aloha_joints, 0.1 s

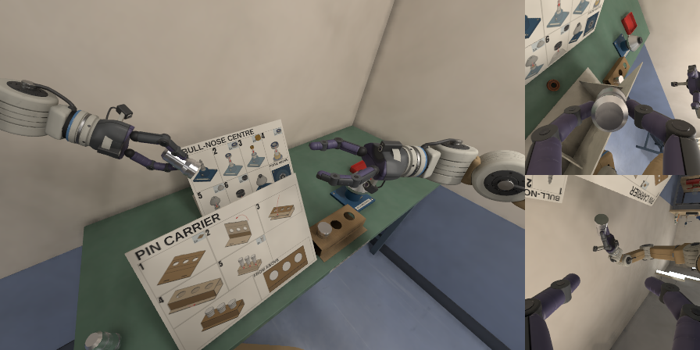R joints 71 56 -72 106 -14 42 -14, 401 -92 392, -1 100 0, -100 -1 0, 74, tips 0 -46 146, 0 45 146. L joints 114 65 -101 107 -43 32 -117, 436 214 351, 25 -76 -59, -13 -64 76, 28, tips 0 21 145, 0 -24 146. Torso joints 584. Base. Head 3 41. Camera 102 5 611, 75 4 -66, 5 -100 0
[1.991, 1.141, -1.759, 1.875, -0.751, 0.563, -2.050, 0.23, 0.000, 0.021, 0.145, 0.000, -0.024, 0.146, 1.233, 0.981, -1.250, 1.844, -0.238, 0.724, -0.240, 0.59, 0.000, -0.046, 0.146, 0.000, 0.045, 0.146, 0.584, 0.000, 0.000, 0.000, 0.049, 0.719]

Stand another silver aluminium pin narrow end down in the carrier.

[1.877, 1.172, -1.696, 1.940, -0.560, 0.540, -1.906, 0.11, 0.000, -0.005, 0.134, 0.000, 0.013, 0.128, 1.233, 0.981, -1.250, 1.843, -0.238, 0.725, -0.240, 0.59, 0.000, -0.045, 0.146, 0.000, 0.046, 0.146, 0.584, 0.000, 0.000, 0.000, 0.050, 0.719]
